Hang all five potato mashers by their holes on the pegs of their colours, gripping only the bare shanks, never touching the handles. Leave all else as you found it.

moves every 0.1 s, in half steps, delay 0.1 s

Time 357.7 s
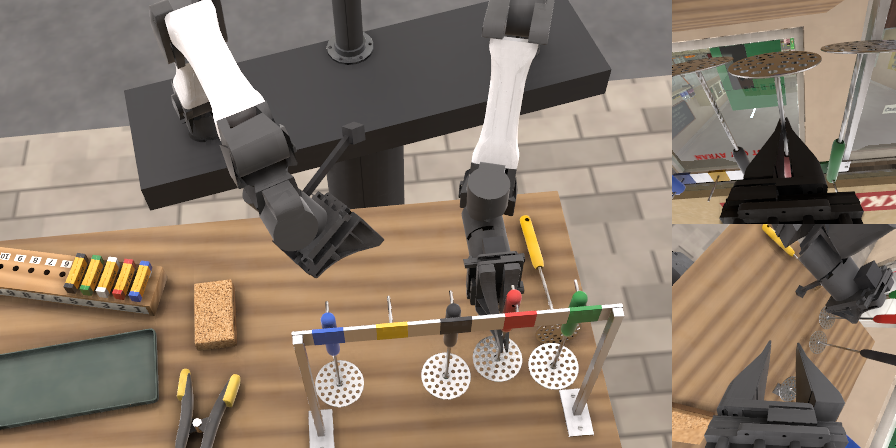C556 R496751413554584488548458423032 L536761377507488401599510506004

L506488473486500499500
L504496480490500500520
L504496484
L503496488494500499500
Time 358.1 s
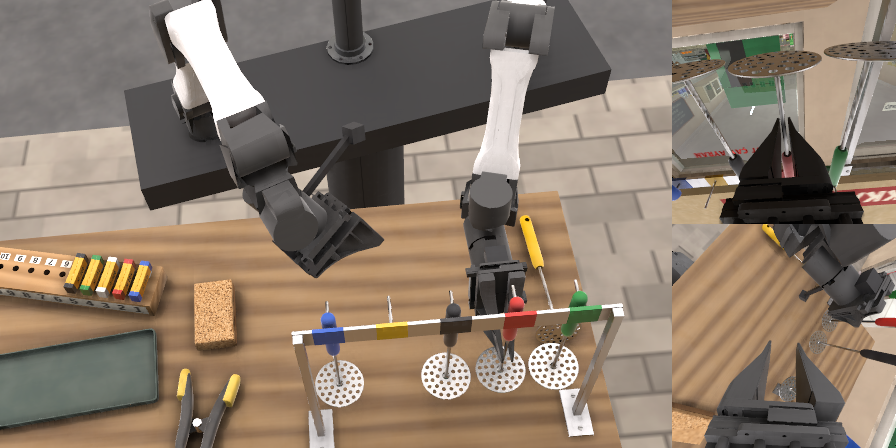C556 R496751413554584488548458423032 L537761374508485401599510506021

hold
hold
L504508493
hold
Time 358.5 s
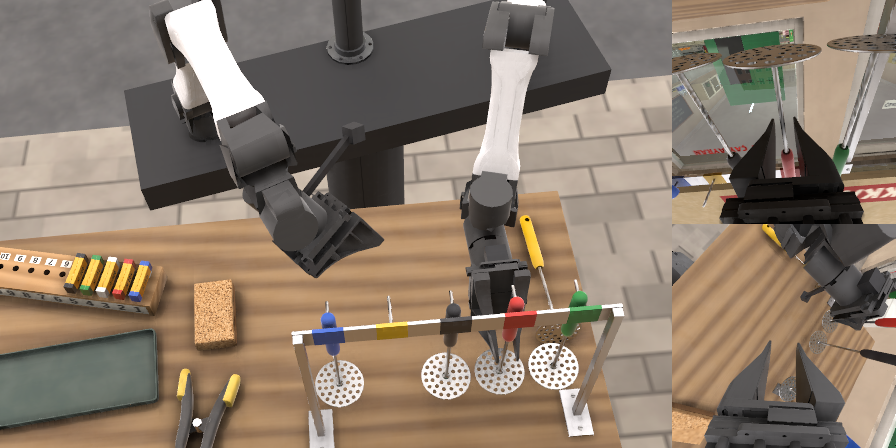C556 R496751413554584488548458423032 L537760374508484402599510506024

hold
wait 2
L497480512494500501500
R505504485 L490454535487502501500
R513510480489496504500 L483444566486510499500
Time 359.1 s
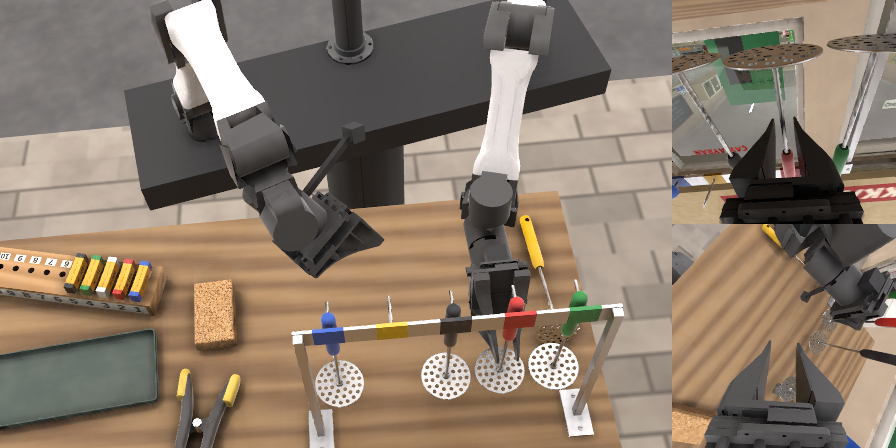C556 R496751413554584488548458423032 L537760374508483402599510506024

R524518475482490508500 L480440598484520496500
R541528462471482512500 L489422623481532492500
R562538453460476515500 L496402636476544488508
R582546447453470518500 L505400649477554485500
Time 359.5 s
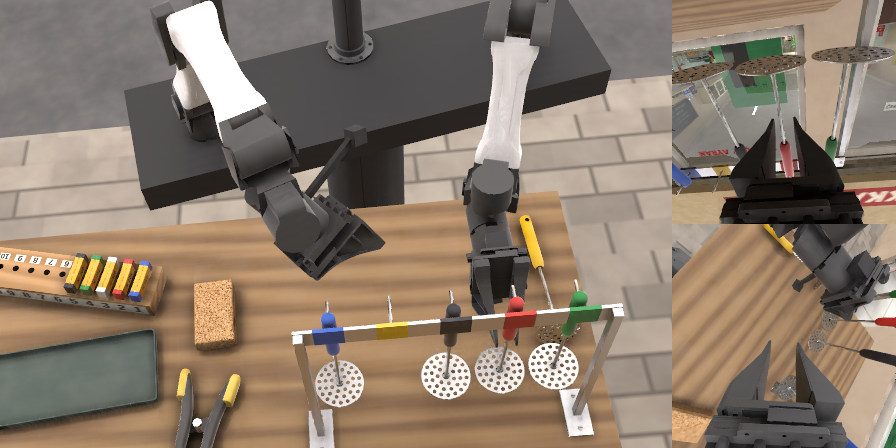C556 R497752412553584487550457425032 L536762383504486401600508503024

R595552442449468519500 L514408657478562481500
R605554442444468520500 L523420663483566478500
R612556441442468520500 L523434671485568476500
R615556446440468519500 L511452677492572480500
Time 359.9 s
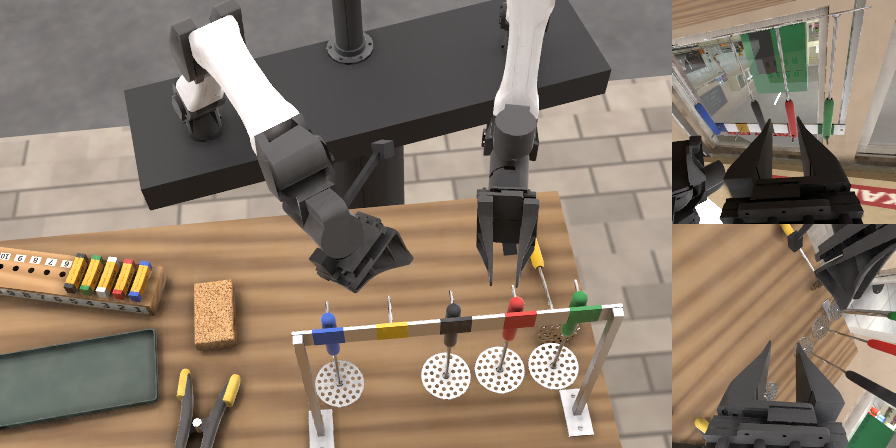C556 R508758408549585479561449439032 L540754402483482403598502483032

R620554449440468519500 L502466683498576481500
R623554454440470519500 L501472687502578484500
R626554459440470519500 L502476689502578484500
R630554468438472519500 L508478682504572484500
